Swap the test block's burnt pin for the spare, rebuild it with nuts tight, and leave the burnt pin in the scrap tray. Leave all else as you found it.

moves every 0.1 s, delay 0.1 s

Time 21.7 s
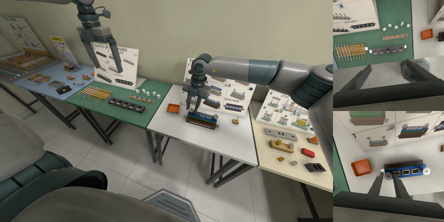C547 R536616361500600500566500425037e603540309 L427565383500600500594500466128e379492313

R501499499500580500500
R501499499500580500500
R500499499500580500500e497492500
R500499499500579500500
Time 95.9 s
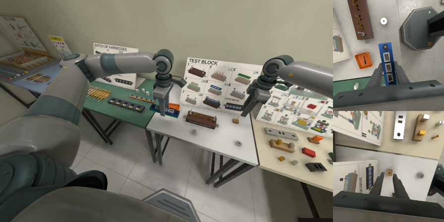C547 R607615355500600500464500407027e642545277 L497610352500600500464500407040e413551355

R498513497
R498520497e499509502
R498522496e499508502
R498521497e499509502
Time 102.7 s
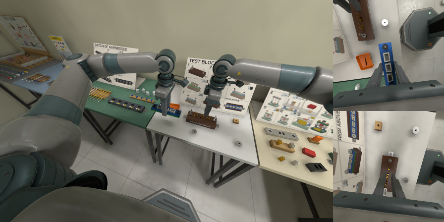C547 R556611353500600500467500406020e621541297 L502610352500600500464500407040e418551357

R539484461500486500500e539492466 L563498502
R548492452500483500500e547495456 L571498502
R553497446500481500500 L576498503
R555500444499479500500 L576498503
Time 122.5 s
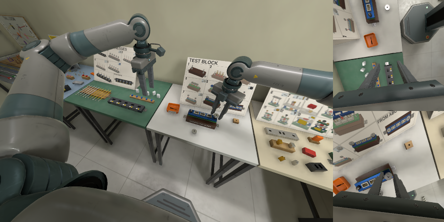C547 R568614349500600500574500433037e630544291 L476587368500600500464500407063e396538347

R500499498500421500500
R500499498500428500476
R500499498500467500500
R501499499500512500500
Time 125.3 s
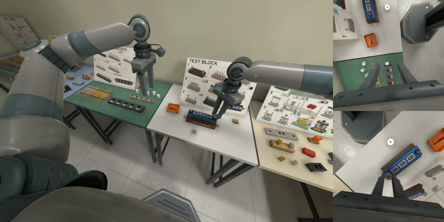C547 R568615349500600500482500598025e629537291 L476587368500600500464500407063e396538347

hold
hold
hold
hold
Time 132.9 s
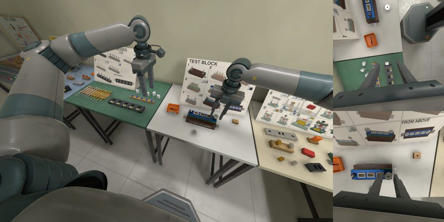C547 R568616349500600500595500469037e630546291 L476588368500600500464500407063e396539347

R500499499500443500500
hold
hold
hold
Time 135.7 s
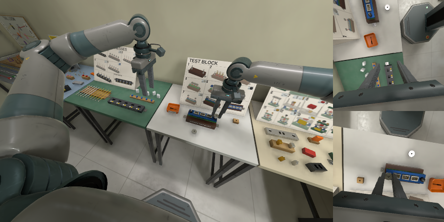C547 R568615349500600500416500554025e629539290 L476587368500600500464500407063e396538347

R500499498499579500500
R500499498499571500500e496492502
R500499498500533500500
R500499498500488500512
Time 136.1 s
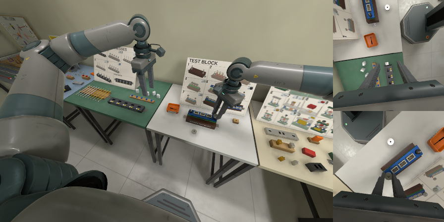C547 R568615349500600500480500598025e629537291 L476587368500600500464500407063e396538347

R500499498500451500500
R500499498500431500500
R500499499500424500500
R501499499500421500500
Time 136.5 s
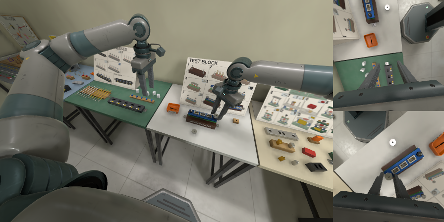C547 R567615349500600500440500580037e629538291 L476587368500600500464500407063e396538347

R501499499500421500500
R501499499500421500500e499506502
R500499499500421500500
R500499499500421500500
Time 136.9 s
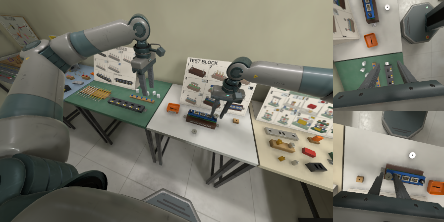C547 R568615349500600500401500510037e629540291 L476587368500600500464500407063e396538347

R500499499500420500500
R500499499500420501500
R500499499500420501500e500506501
R501499499500421500500
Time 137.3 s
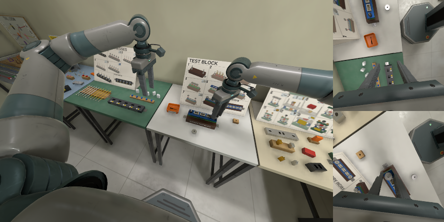C547 R567615349500600500426500433037e629542291 L476587368500600500464500407063e396538347

R501500499500421500500
R500500499500421500500
R500500499500421500500
R500499499500421501500e500503500
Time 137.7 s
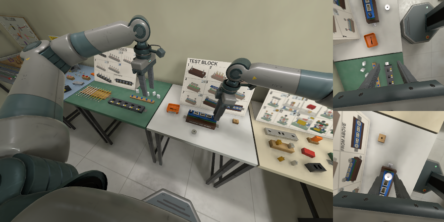C547 R568616349500600500500500400037e630544291 L476588368500600500464500407063e396538347

R500499499500421500500
R500499498500420500500
R500498499500420500500
R500499499500420500500
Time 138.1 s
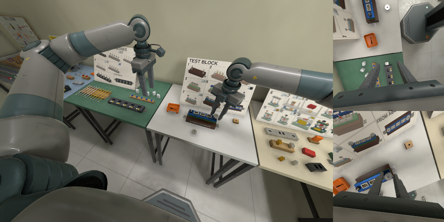C547 R567615349500600500574500433037e630544291 L476587368500600500464500407063e396538347

R501499499500421500500
R501499499500428500476e499502501
R500499499500467500500
R501499499500512500500
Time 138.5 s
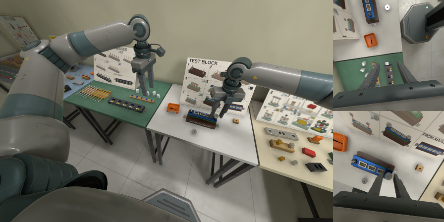C547 R567615349500600500600500507026e630545291 L476587368500600500464500407063e396538347

R500499499500550500500
R500499499500569500500
R501499499500576500500
R501499499500579500500e499497501
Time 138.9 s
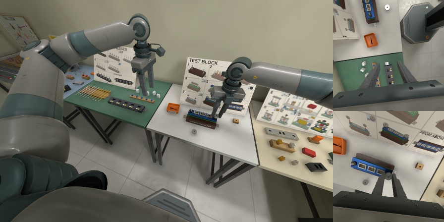C547 R567615349500600500593500464025e630544291 L476587368500600500464500407063e396538347

R501499498500579500500
R501499498500580500500
R501499498500579500500
R501499498500579500500e498494501
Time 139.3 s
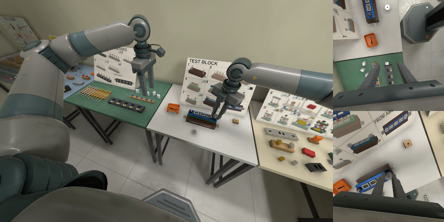C547 R568616349500600500536500407025e630544291 L476588368500600500464500407063e396538347

R501499498500579500500
R501499498500580499500
R501499498500580499500
R501499498500580499500
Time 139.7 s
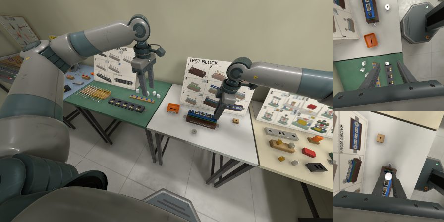C547 R568615349500600500455500411025e630542291 L476587368500600500464500407063e396538347

R501499498500579500500
R501499498500579500500
R501499498500579500500e498494501
R501499498500580500500
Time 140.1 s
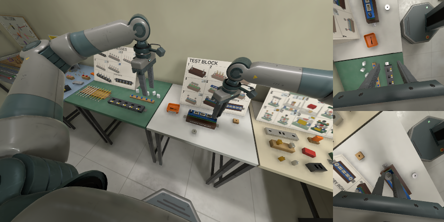C547 R568615349500600500404500473025e629541291 L476587368500600500464500407063e396538347

R501499498500580500500
R501499498500580500500
R501499498500579500500
R500499498500579500500
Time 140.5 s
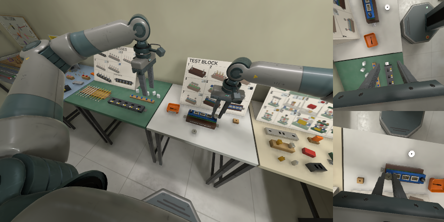C547 R568615349500600500416500554025e629539291 L476587368500600500464500407063e396538347

R500499498500579500500e497495502
R500499498500576500500
R500499498500557500500
hold
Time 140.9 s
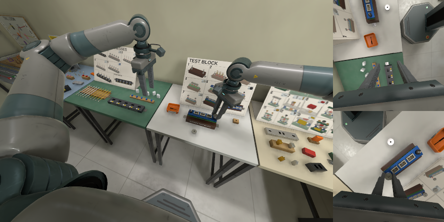C547 R567615349500600500482500598025e629537291 L476587368500600500464500407063e396538347

hold
hold
hold
hold
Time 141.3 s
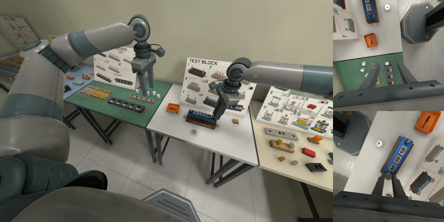C547 R567615349500600500502500600025e629537291 L476587368500600500464500407063e396538347

R500499498499500500519
hold
hold
R501500499500500500500
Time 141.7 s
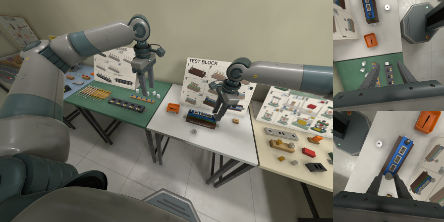C547 R567615349500600500502500600044e629537291 L476587368500600500464500407063e396538347

R501499499
R501497499
R500495499
R499490499500499500500
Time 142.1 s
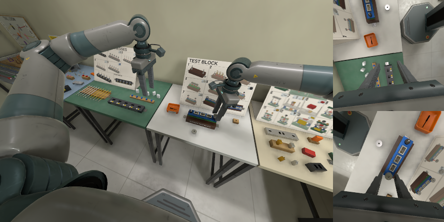C547 R568615349500600500502500600044e629537291 L476587368500600500464500407063e396538347

R498487498500496500509
R492485495500488500500
R485485492500477500500
R475488487500462500500e490493507
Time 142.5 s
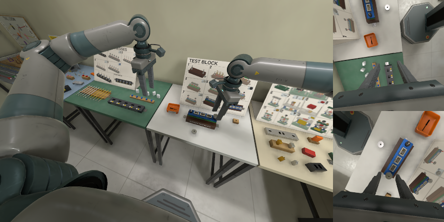C547 R566611348500600500492500600053e628535291 L476587368500600500464500407063e396538347

R466491483500448500500
R458494479500436500500
R455496477500429501500
R456498477500426501500
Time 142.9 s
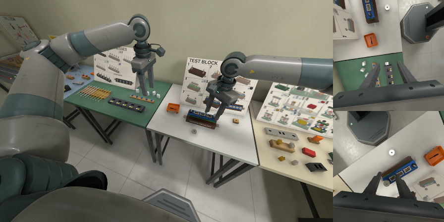C547 R554609343500600500437500578053e624534295 L476587368500600500464500407063e396538347

R460501479500425501500
R466504483500424501500
R472508486500424500500e485511513
R480512489500424500500e489513510
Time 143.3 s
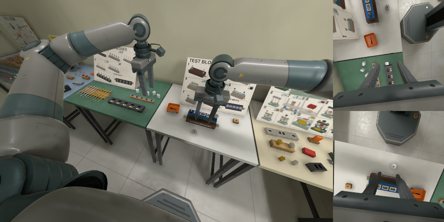C547 R543610338500600500400500510053e618537299 L476587368500600500464500407063e396538347

R487515492500424500500e493514507
R492517495500425501500
R494518496499428501500
R495516496500436501500
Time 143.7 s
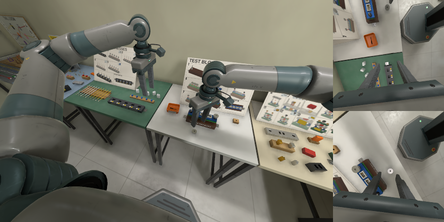C547 R539615336500600500423500436053e616541301 L476587368500600500464500407063e396538347

R496514497500446500500
R497510497500460500500
R499507498500472500500
R500503498500484500500
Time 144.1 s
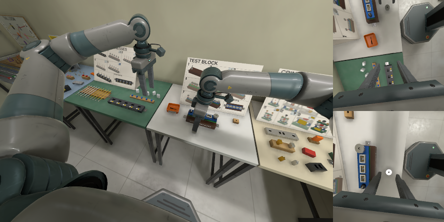C547 R538619335500600500463500407053e616545302 L476587368500600500464500407063e396538347

hold
hold
hold
hold
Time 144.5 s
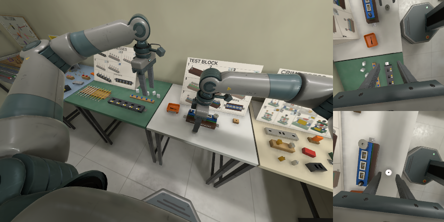C547 R538619335500600500470500405053e616545302 L476587368500600500464500407063e396538347

R500502499500500500492
R500505499
R500512499
R500518499
R500522498
